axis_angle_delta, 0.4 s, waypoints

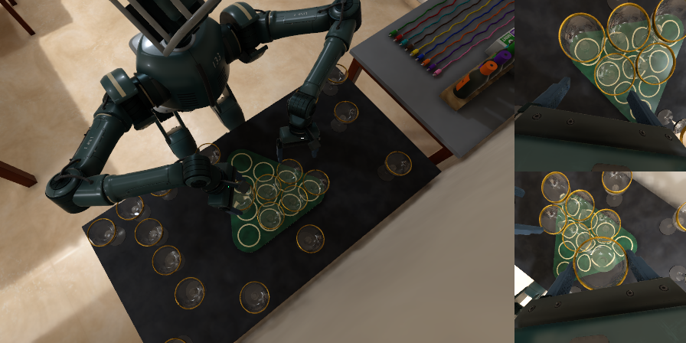R 471 -116 235, 28 30 -91, 74 -67 1, 87. L 459 122 159, 29 -16 -94, -45 -89 1, 104. Base. Camera 665 -207 1044, -26 21 -94, 61 79 1

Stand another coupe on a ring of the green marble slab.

right position: 0.5 1.2 -6.0; rotation: 0.20 0.20 0.96 1.1; gripper: 8.2
left position: -7.0 13.1 0.1; rotation: 0.08 0.23 0.97 17.3
base: 0.0 0.0 0.0
